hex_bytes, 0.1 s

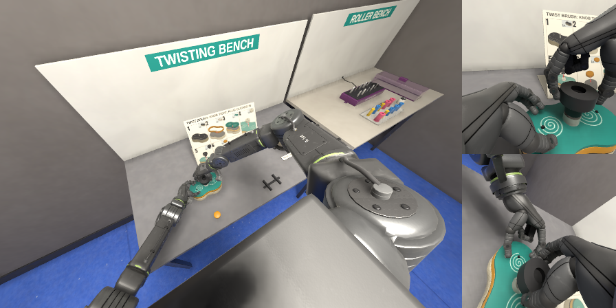R -134 683 374, 1 100 0, -100 1 3, 45, tips 11 9 105, 20 66 105, 5 67 105, -8 36 47, -18 35 43. L -178 723 345, 55 70 44, 54 10 -84, 41, tips 14 -13 105, 20 -67 105, 5 -67 105, -8 -34 56, -17 -33 50. Base. Head -31 52. Camera 790, 0 79 62, 100 0 0

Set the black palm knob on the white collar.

7F18008027FF7F998EA058008008008008008008008008008008008008008008008027FF804800800800761800800800800800800800800800800800800800800800800800800800800
